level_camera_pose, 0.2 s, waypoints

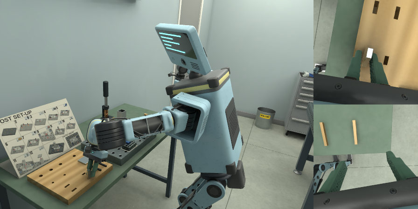R 178 515 1610, -14 99 4, 33 0 95, 79. L -271 698 865, -18 93 -33, -87 0 48, 17. Base. Camera 719, 2 35 94, 100 -6 0
R545629653486599504533500595079 L432675466482593467413500548017 B500500500

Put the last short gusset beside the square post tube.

L432675466483593467413501548000
